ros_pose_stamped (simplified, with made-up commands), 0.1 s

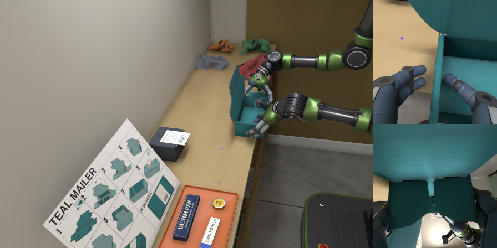R 518 -102 900, -5 84 -54, -100 -6 0, 114, tips 0 -73 145, 12 58 147, -12 58 149. L 512 102 899, 67 5 -74, 5 -100 -2, 29, tips 0 24 145, 12 -23 147, -12 -22 147. Base. Camera 388 1133 1674, 30 -76 -58, -95 -30 -10
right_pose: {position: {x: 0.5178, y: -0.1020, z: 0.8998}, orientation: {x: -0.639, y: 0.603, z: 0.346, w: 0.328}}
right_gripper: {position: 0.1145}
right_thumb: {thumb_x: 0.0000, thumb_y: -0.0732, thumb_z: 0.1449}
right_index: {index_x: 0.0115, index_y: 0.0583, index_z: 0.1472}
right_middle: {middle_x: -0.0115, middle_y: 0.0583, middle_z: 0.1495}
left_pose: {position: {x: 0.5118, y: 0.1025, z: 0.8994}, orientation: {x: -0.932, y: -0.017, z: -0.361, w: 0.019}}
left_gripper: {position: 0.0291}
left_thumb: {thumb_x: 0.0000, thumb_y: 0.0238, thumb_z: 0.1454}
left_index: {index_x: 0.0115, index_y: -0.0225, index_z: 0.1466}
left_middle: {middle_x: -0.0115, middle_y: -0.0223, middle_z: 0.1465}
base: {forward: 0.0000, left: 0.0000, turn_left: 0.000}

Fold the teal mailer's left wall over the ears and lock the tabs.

right_pose: {position: {x: 0.5178, y: -0.1020, z: 0.8996}, orientation: {x: -0.640, y: 0.603, z: 0.346, w: 0.327}}
right_gripper: {position: 0.0999}
right_thumb: {thumb_x: 0.0000, thumb_y: -0.0434, thumb_z: 0.1519}
right_index: {index_x: 0.0115, index_y: 0.0144, index_z: 0.1431}
right_middle: {middle_x: -0.0115, middle_y: 0.0316, middle_z: 0.1514}
left_pose: {position: {x: 0.5296, y: 0.1018, z: 0.9013}, orientation: {x: -0.917, y: -0.009, z: -0.397, w: 0.016}}
left_thumb: {thumb_x: 0.0000, thumb_y: 0.0235, thumb_z: 0.1453}
left_index: {index_x: 0.0115, index_y: -0.0220, index_z: 0.1459}
left_middle: {middle_x: -0.0115, middle_y: -0.0225, middle_z: 0.1465}
base: {forward: 0.0001, left: 0.0000, turn_left: 0.000}
